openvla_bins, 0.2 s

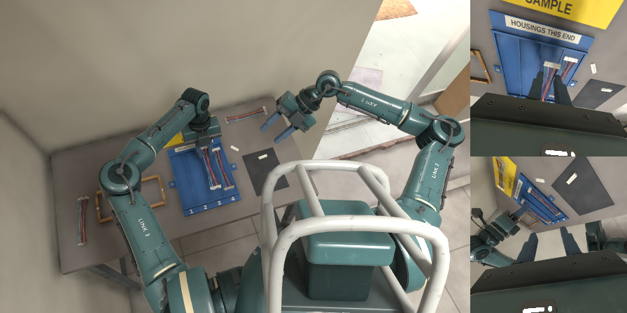R 103 -66 988, -66 59 47, 75 58 32, 46. L -94 -13 1082, 6 65 76, 95 -26 15, 22. Base. Camera 1812, 1 -46 -89

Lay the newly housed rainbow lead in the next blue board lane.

128 128 128 128 128 128 105 127 135 140 130 128 128 0 128 128 128
